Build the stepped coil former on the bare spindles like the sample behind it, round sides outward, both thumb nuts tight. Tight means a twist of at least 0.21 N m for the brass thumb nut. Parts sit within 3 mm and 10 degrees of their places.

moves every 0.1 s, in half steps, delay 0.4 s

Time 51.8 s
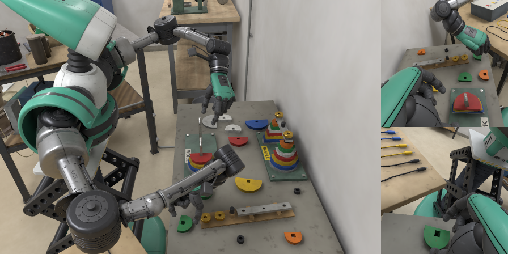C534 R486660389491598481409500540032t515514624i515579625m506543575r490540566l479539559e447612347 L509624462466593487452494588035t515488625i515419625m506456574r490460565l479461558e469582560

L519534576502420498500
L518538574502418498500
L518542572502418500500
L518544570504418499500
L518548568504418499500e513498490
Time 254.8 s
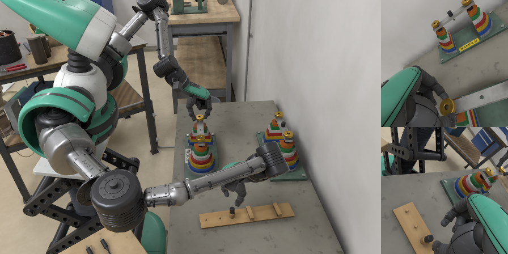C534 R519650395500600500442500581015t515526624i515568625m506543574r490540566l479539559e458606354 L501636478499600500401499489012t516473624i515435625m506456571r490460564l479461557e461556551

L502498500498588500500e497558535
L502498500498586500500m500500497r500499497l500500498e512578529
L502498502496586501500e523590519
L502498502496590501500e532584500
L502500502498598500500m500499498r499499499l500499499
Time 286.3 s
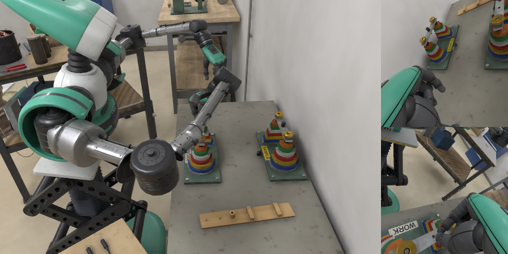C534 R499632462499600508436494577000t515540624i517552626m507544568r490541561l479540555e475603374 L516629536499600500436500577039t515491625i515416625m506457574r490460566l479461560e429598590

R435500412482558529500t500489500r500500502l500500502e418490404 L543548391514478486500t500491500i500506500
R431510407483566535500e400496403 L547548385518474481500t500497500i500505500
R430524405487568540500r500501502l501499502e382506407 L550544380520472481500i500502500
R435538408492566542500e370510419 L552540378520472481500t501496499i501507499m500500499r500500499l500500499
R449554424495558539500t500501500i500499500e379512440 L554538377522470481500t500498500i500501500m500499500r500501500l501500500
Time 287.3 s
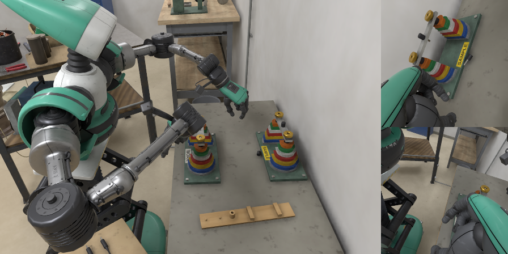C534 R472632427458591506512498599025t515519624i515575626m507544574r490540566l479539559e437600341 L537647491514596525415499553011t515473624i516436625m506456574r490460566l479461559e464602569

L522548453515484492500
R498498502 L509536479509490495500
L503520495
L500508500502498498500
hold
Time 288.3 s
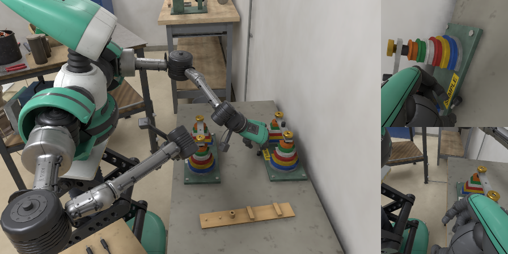C534 R469638423451586513527500596025t515519624i515574626m507544574r490540566l479539559e426601337 L550662465514586549404500529013t515473625i515434626m506457575r490460567l479461560e483608525

L494506503
L490500503
L487498506
L485498506
L483498506
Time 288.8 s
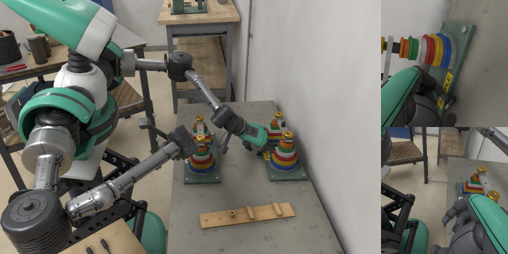C534 R469638423451586513527500596025t515519624i515574626m507544574r490540566l479539559e426601337 L550666466516586548405500531013t515473625i515434626m506457575r490460567l479461560e483609526

L483500506
L487502506i500500499
L490502503
L494498501
L500492500
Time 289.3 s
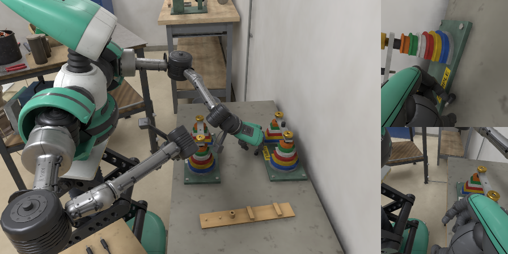C534 R469638423452586513527500596025t515519624i515574626m507544574r490540566l479539559e427601337 L547666467516586548405500531013t515473625i515433626m506457575r490460567l479461560e483610529

L508486497
L514486496e503486490
L517492494
L517498494
L509504495i500500501
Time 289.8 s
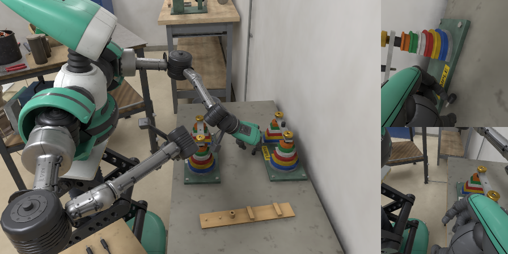C534 R469638423451586513527500596025t515519624i515574626m507544574r490540566l479539559e427601337 L545665467516586548405500531013t515473625i515433625m506457575r490460567l479461560e482610530

L504500499
hold
hold
L502506498t500498499i500502499
L503512495t501493498i501507498m500500499r500500499l500500499
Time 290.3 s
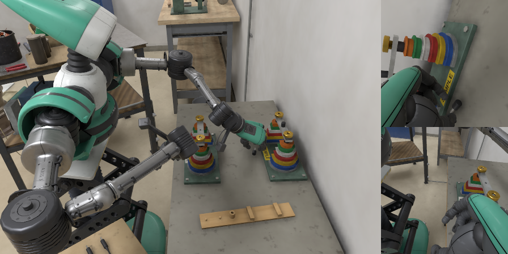C534 R469639423451586513527500596025t515519624i515574626m507544574r490540566l479539559e426601337 L548664466515586548405499531013t515473625i515433625m506457575r490460567l479461560e483608528

L501518496t500499500i500501500l499500500
L500518498t500495499i500505499l500500499
L500516500t501492498i501508498m500500497r500500497l500500498
L500512500t501487496i502513496
Lt500504501i499496501m500500501r500500501l500500501
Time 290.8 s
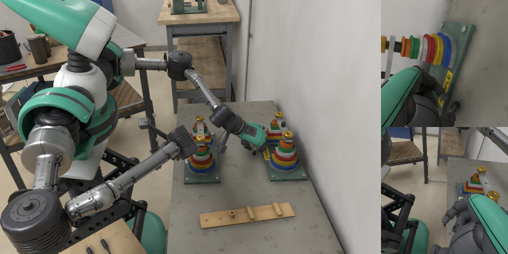C534 R469638423452586513527500596025t515519624i515574626m507544574r490540566l479539559e426601337 L549665466515586548405500531007t515469624i516437625m506457574r490460566l479461559e483609527

L498504500500498500500t499507502i498493502r500500502
Lt500504501i499496501
Lt501495499i501504499m500500499r500499499l500500499
Lt501488497i501510497m500500497r500500497l501500497
Lt501487496i502512496
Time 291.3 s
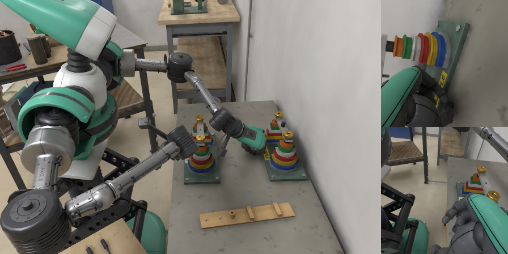C534 R469638423452586513527500596025t515519624i515574626m507544574r490540566l479539559e426601337 L549668466516586548405500531001t515465623i516441624m506457572r490460564l479461558e483610526

Lt501490497m500500497r500500497l501499497
Lm500500497r500500497
Lm500500497l500500498
Lm500500497r500500497l500500498
Lt501490497m500500497l500500498
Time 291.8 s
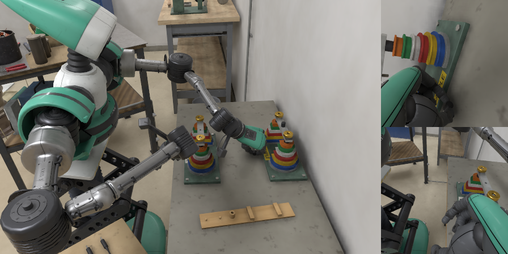C534 R469638423452586513527500596025t515519624i515574626m507544574r490540566l479539559e426601337 L549669465516586548405500531001t515465623i516441624m506457571r490460563l479461557e483611526

hold
Li502510497m500500497r500499498l500499498
L500498500
L500492500
L500486500i501511497m500499498r499499499l500499499
L500480500
L500480500
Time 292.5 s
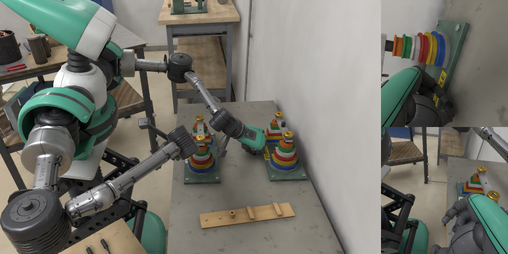C534 R469638423452586513527500596025t515519624i515574626m507544574r490540566l479539559e426601337 L549669466515586548405500531001t515464623i516441624m507457566r490460558l479460553e483611526

L500480502t502489497i502511496m500499500r500499499
hold
L500494500
hold
hold
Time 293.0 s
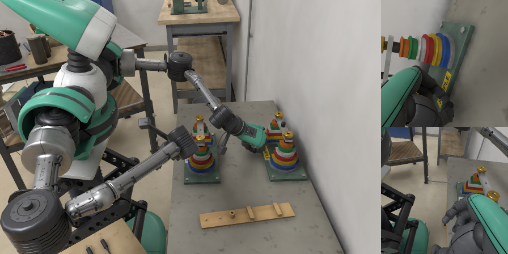C534 R469638423452586513527500596025t515519624i515574626m507544574r490540566l479539559e426601337 L549665465515586548405500531001t515465623i516441625m507456563r490458557l478458551e483609526

L500510500
L500520500t501490497i501509497r500499499
L498524500t501491497i501508497
L498518500t501494498i501506498r500499500
L500510500t500498499i500502499r500501500
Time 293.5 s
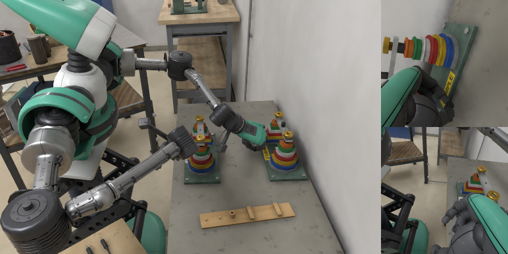C534 R469638423452586513527500596025t515519624i515574626m507544574r490540566l479539559e426601337 L549664466515586548405500531001t515465623i516442625m507455563r490458556l478458551e483609527

L500504500t500501500i501500500
Lt500501500i500499500
Lt500502500i500498500
hold
hold
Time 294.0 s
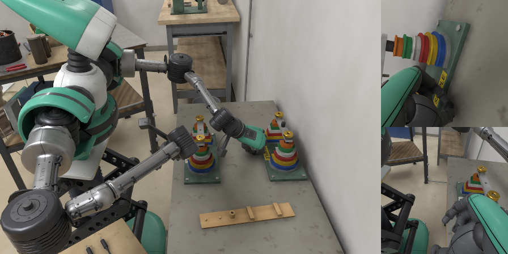C534 R469638423452586513527500596025t515519624i515574626m507544574r490540566l479539559e426601337 L549668465515586548405500530002t515465623i516441625m507455563r490458556l478458551e483611526

L500502500i500499500
L500506500t500499501i499499501m499502511r500502510l501503509
Lt500497501i500501501
hold
Lt500495500i500503500l500500502
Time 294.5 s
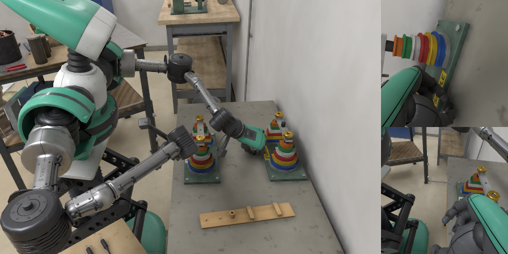C534 R469638423452586513527500596025t515519624i515574626m507544574r490540566l479539559e426601337 L549668465515586548405500531005t515468624i516439624m507455563r490458556l478458551e483611526

Lt501497499i500502499
Lt501493497i501506498m500500498r500499498l500499498
Lt502491497i501507498m500500497r500500497l501500497
Ll501500497
Lt501493498m500500497r500500497l501500497
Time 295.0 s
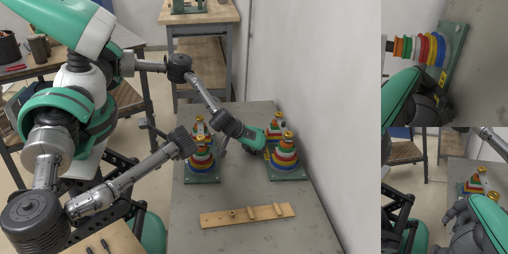C534 R469638423452586513527500596025t515519624i515574626m507544574r490540566l479539559e426601337 L549668465516586548405500531002t514466625i516440625m506457574r490460566l479461560e483611526

Lm500500497r500500497
Lm500500497l500500498
Lm500500497r500500497l500500498
hold
L498502502m500500497r500499497l500499498
L498496502
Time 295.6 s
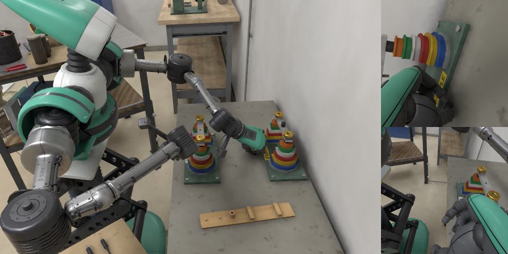C534 R469638423452586513527500596025t515519624i515574626m507544574r490540566l479539559e427601337 L549668465516586548405500531001t515465624i516441625m506456569r490460561l479461555e483611526

L500488502t501493498i501508497m500500497l500499498e502488502
L500482502t501494499i501507498r499499499
L500478500t501497499i501504499m500499499r499498500l500499500
L500480500i501503499m500500501r500499501
L500486500m500500503r500500502l500500502
Lt500496499i500503499
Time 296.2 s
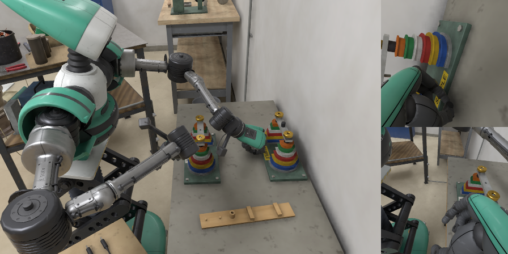C534 R469638423451586513527500596025t515519624i515574626m507544574r490540566l479539559e427601337 L549667466515586548405500531001t515465624i516441625m506456565r490459557l479460552e483610526

hold
hold
L492486499
L484470500
L470456502492504503500m500500501r500500501l501500501
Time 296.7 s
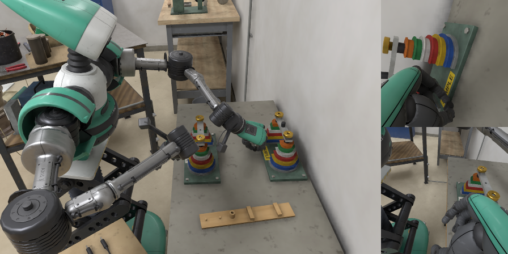C534 R469638423452586513527500596025t515519624i515574626m507544574r490540566l479539559e426601337 L549664466515586548405500531002t515465624i516441625m506456566r490459559l478459553e483608527

L458452502485506506500
L456454504475508510500
L460458505469510512500t501496499i501505499e487490564
L465460507466510515500t501495499
L469460506466510517500t501494499i501507498m500500499r500500499l500500499
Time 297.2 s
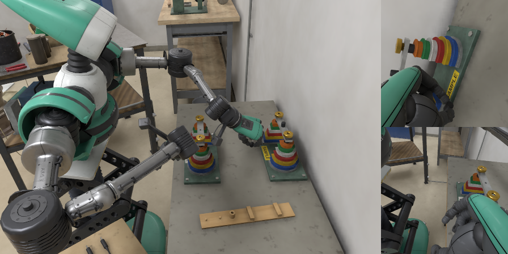C534 R469638423451586513527500596025t515519624i515574626m507544574r490540566l479539559e426601337 L544657465515588545405500532002t515465624i516440625m506456567r490459560l479459554e483607530

L468462504466512517500t501493498m500499498r500499498l500500498
L469464506466512517500t501492498i501508498m500500497r500499497
L469464506466512517500t501493498i501507498m500499497l500499498
L471464506466510519500t501492498
L470464504468510519500m500499498r500499499l500499499
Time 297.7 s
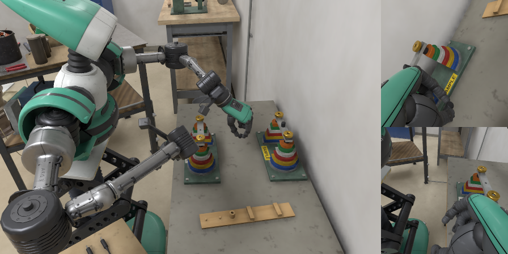C534 R469638423451586513527500596025t515519624i515574626m507544574r490540566l479539559e426601337 L535647465507598518409500541001t515465624i516441625m506456567r490459560l479459554e479605545

L470468504469512521500r500499499
L470468504469512521500t501494498i501506498e475508536
L469470506469512521500t501493498i501507498
L468472504469512523500t501494498i501506498
L468478504469510523500t501493498i501507498
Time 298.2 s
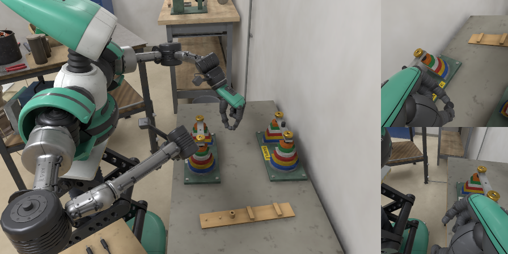C534 R469638423451586513527500596025t515519624i515574626m507544574r490540566l479539559e426601337 L526638465493599488413500550002t515465624i516441625m506455564r490457557l478458552e472608558

L466480505469510523500i501506498
L464484505471512522500i501507498
L464490503471512524500t501492498i501508497
L462498503471512524500
L462508503473512524500
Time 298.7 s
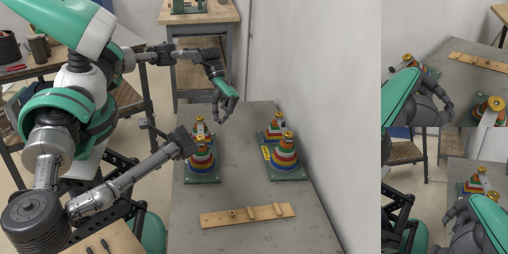C534 R469638423452586513527500596025t515519624i515574626m507544574r490540566l479539559e426601337 L517631465473588462419500558002t515465624i516441625m506455563r490457557l478458551e466611566

L464514501475510524500
L472516500479508521500i501506498
L480514501484506514500t500495499i500504499m500501501r500501500
L490510501493504507500i500503499m500501503r500501502l501501502
Lr500501503
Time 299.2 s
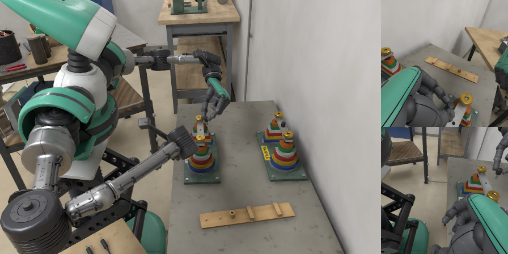C534 R469638423452586513527500596025t515519624i515574626m507544574r490540566l479539559e426601337 L506630465452569446425500567002t515465624i516442625m506455563r490457557l478458551e460619570

Lm500500503l501501502
hold
L500500500498500502500
L500500502495500505500
L502502502491500509500
